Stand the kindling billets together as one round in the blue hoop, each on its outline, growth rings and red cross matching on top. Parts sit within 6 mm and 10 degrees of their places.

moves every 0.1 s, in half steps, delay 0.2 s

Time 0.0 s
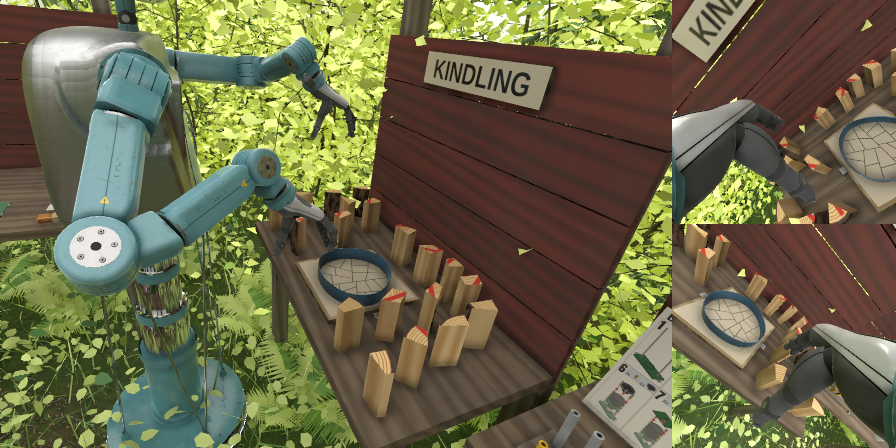C528 R492607424500600500592500540096t515488623i521606624m504606625e426577360 L505565514500600500408500460096t515512623i521394624m504394625e438535561

hold
L489500507500494500500e498496506
L472500518500484500500e490484521
L441508536500468500500e481470539
L408522554500450500500e469458555
L387550567500438500500e461452562
L379578573499434502500e459448555
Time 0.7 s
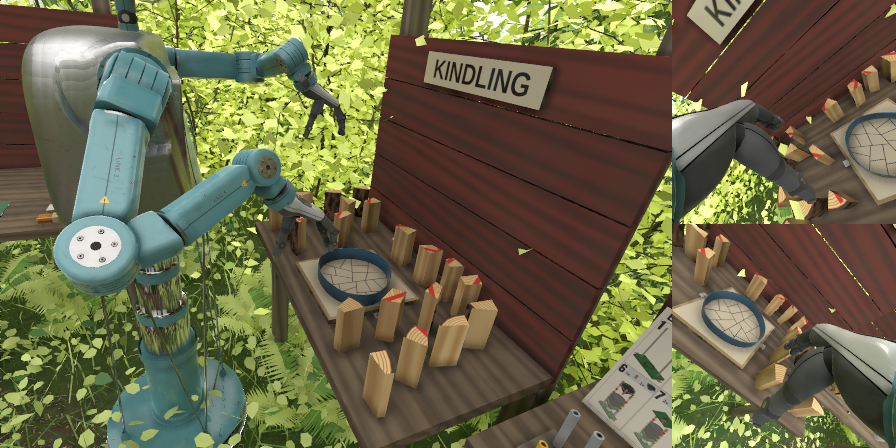C528 R492607424500600500592500540096t515488623i521606624m504606625e426577360 L493568521501600500420500440096t515512623i521394624m504394625e434530568

Re500496500 L379596576500432503500e464450540
L380602575500434503500e474456522
L399590562500444503500e483476514
L430562543500460503500
L462536523500478503500
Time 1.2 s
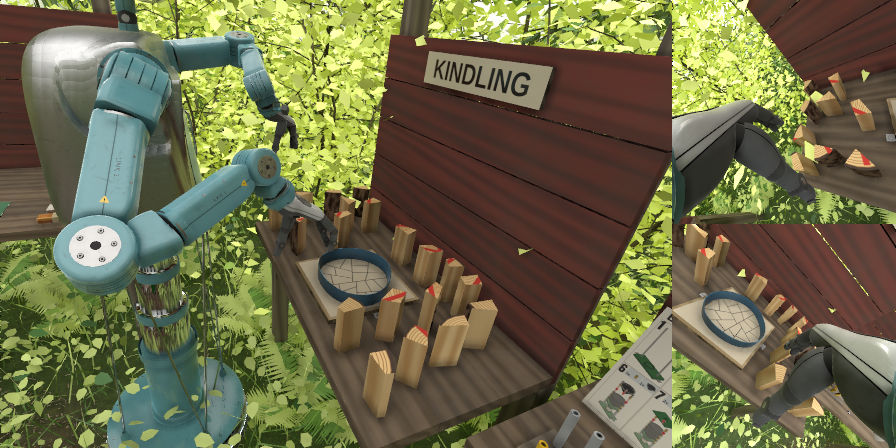C528 R492607424500600500592500540096t515488623i521606624m504606625e426577360 L463591540501600500465500406096t515512623i521394624m504394625e425519578

L485514508
L496502502500498500500
hold
hold
hold
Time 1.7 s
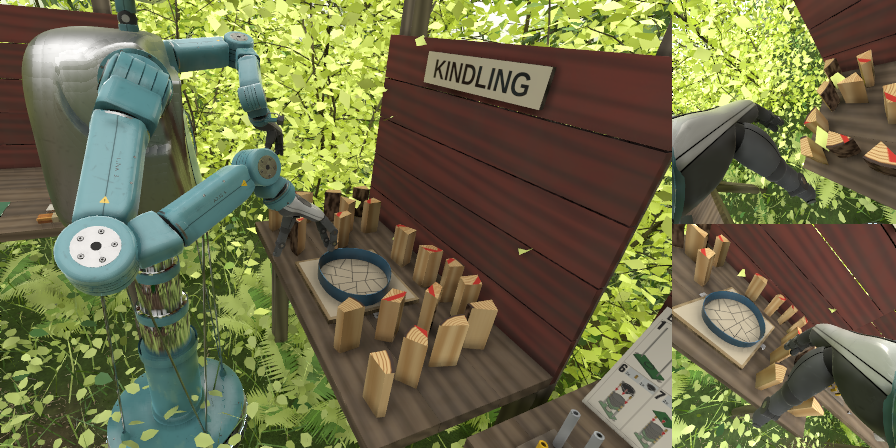C528 R492607424500600500592500540096t515488623i521606624m504606625e426577360 L458595543500600500475500403096t515512623i521394624m504394625e424521580

B503499504
B512498516
B525496532
B537495547
L507504504 B545494558
B551494565
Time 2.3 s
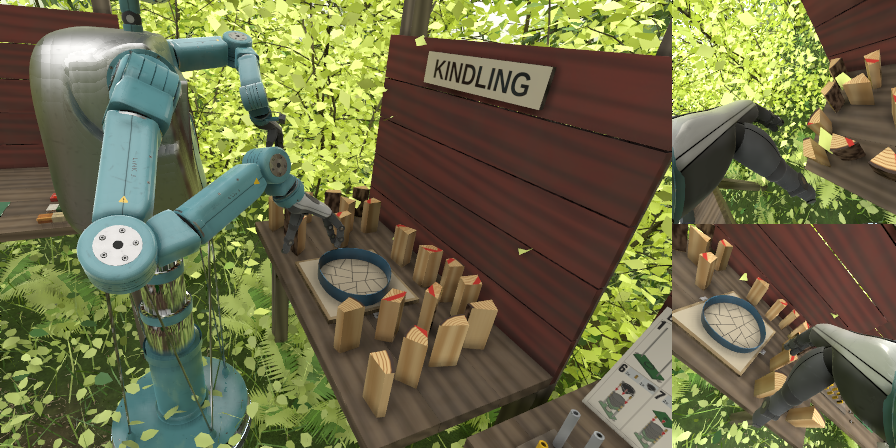C528 R499607430500600500590500545096t515488623i521606624m504606625e436577363 L458595547501600500479500402096t515512623i521394624m504394625e424521583

B554494569
B554494569
B550494565
B544494558
B535495546
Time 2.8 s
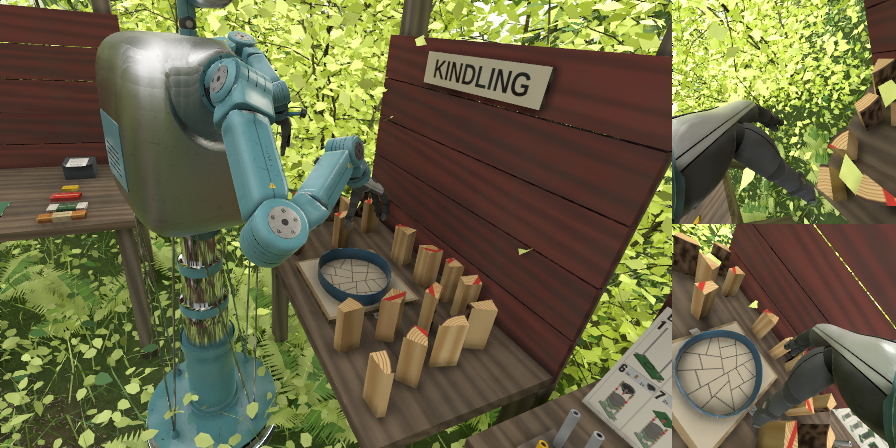C528 R535607474500600500574500567096t515488623i521606624m504606625e496577394 L465595575500600500506500400096t515512623i521394624m504394625e421521601

B524497532
B512498516
hold
hold
hold
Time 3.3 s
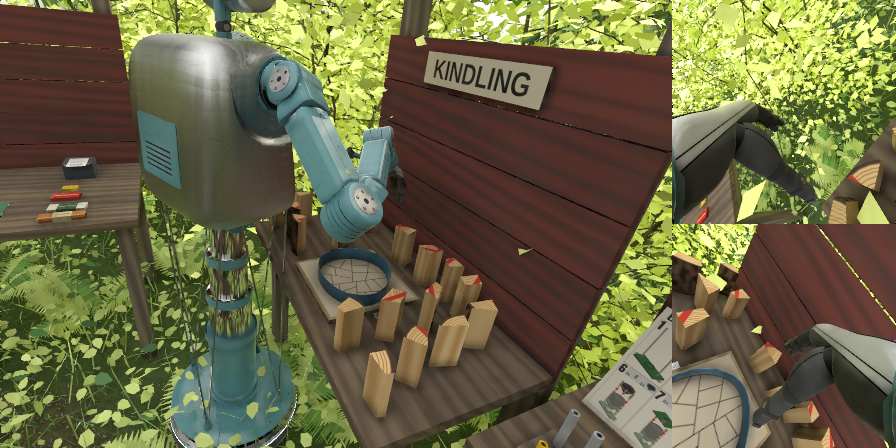C528 R547607498500600500565500576096t515488623i521606624m504606625e515577410 L464595589500600500519500402096t515512623i521394624m504394625e418521607

hold
hold
hold
hold
hold
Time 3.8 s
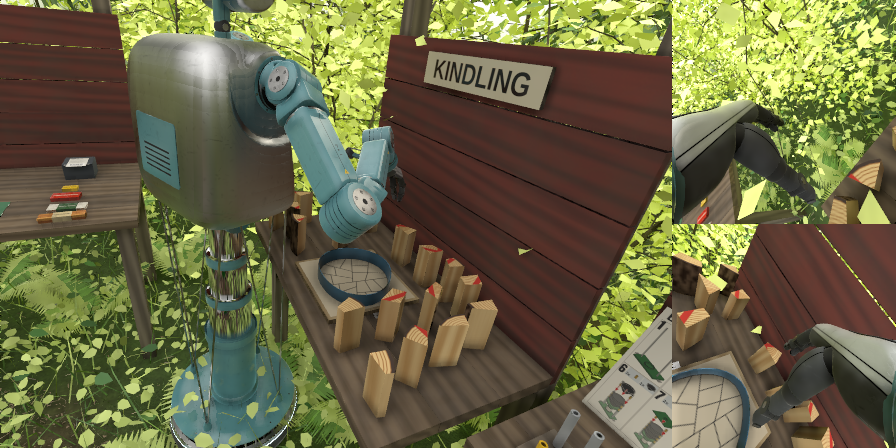C528 R546607497500600500565500576096t515488623i521606624m504606625e514577409 L464595589500600500519500402096t515512623i521394624m504394625e418521607

Re485522511
Re471542522
Re464548530
Re470538527
hold
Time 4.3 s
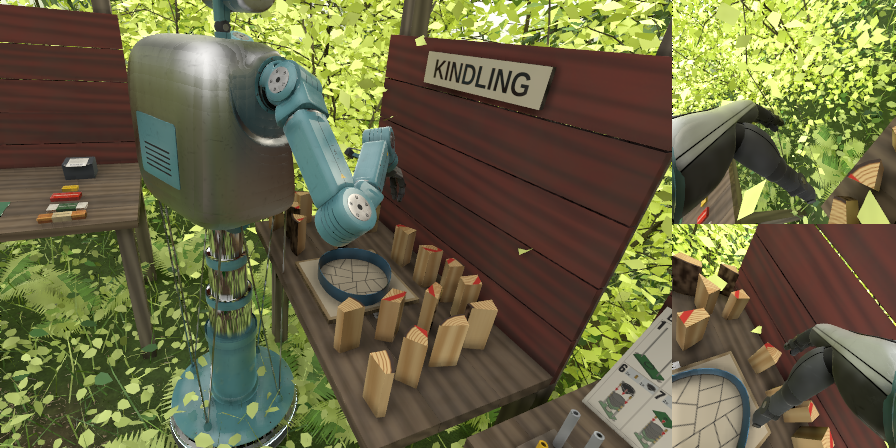C528 R546607497500600500565500576096t515488623i521606624m504606625e510584413 L464595588500600500519500402096t515512623i521394624m504394625e418521607

hold
R500500503 L499500502
R503500521500504500500t500506501i500494501m500494500 L487500510500502500500
R506500546500508500500t500511501i500489501m500488500 L469500524500504500500
R506500583500516500500t500511501i500488501m500488500 L445502548500510500500
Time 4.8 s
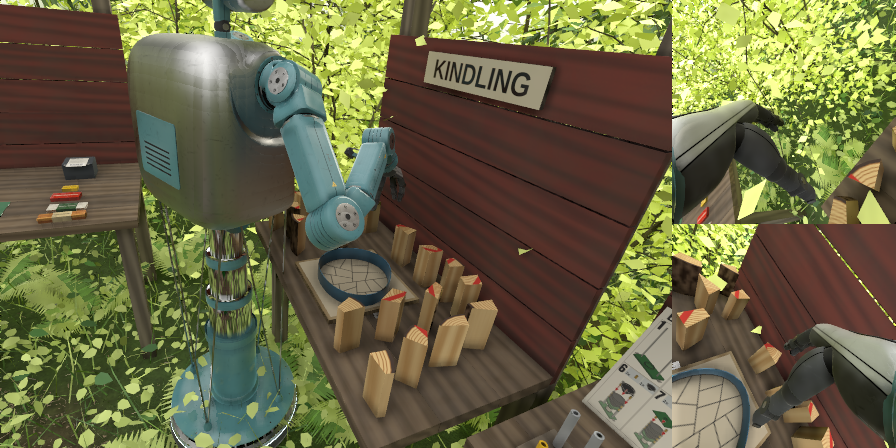C528 R546607497500600500566500576096t515488623i521606624m504606625e509587417 L464595589500600500519500402096t515512623i521394624m504394625e417521608

R503502615500522500500t500511500i500490500m500488500e546544632 L422502565500514500500
R495500634500524500500t500510501i500495501m500498500e532544658 L404500574500516500500e355488517
R485498636500526500500t500501500i500499500m500499500 L399500577500516500500e336494503
R475504633501526498500t500505500i500497500m500498500 L397498576500516500500e324522483
R467520629501526498500t501516500i500489500m500492500 L399500577500516500500e315546462
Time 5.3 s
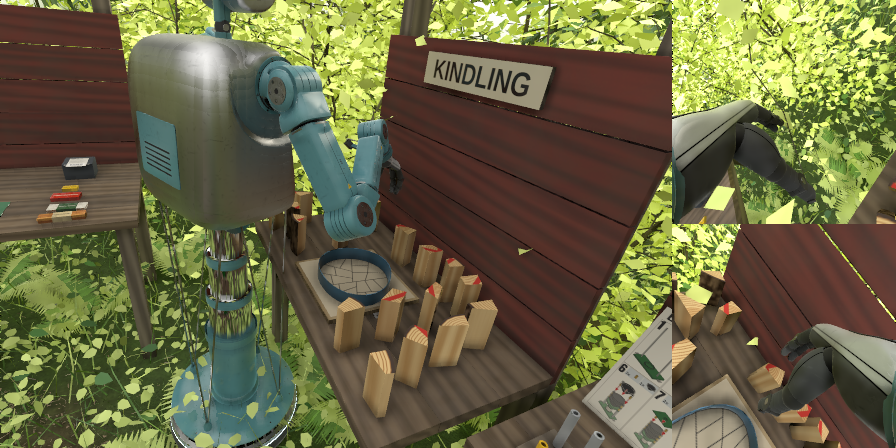C528 R547608524499600499578501563072t515504625i521591626m504592625e518596450 L445595604500600500508500400096t515512623i521394624m504394625e385519612

R457548623501526498500t500501500i500499500m500497500 L398504579500516500500e326550440
R448572618501526498500t500496500e462500596 L395508579502516501500
R439590610501524498500e458498585 L396528577502516501500
R441592599501522498500e447494579 L398550579502516501500
R448574574503518500500 L402570577500516500500
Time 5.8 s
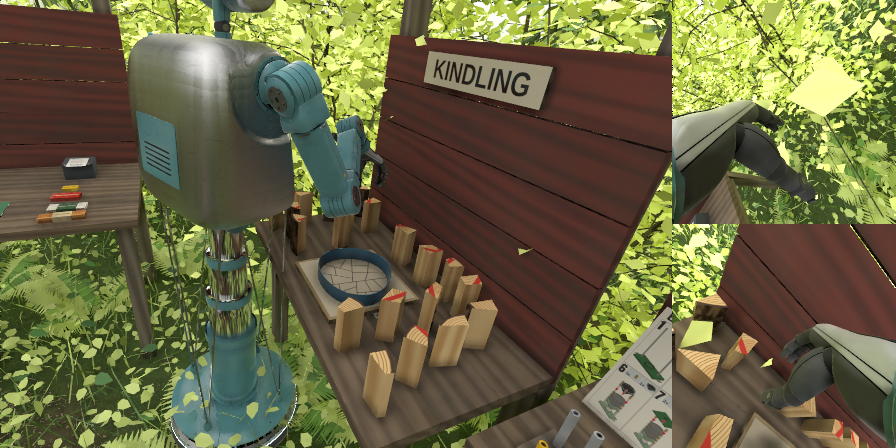C528 R536619557500600499591500542067t515507625i521588626m504589625e510597481 L418597624500600500493500400096t515512623i521394624m504394625e342531596

R463548544502512501500 L408578569500514500500
R482526519 L431564552502512501500
L457540532e494496495
L482518516e499494502
Le499494502
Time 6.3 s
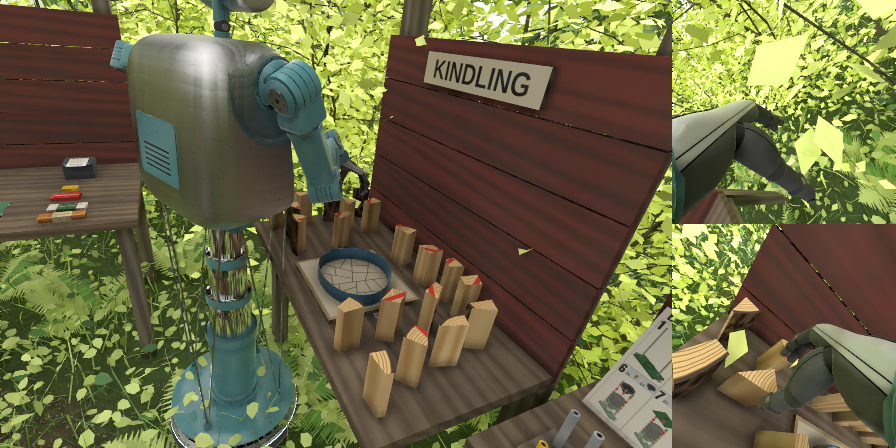C528 R526632571500600499595500531070t515504625i521589626m504589625e502596491 L397612641500600499480499402096t515512623i521394624m504394625e332535585

L500502500
L501500498500502500500
hold
hold
hold
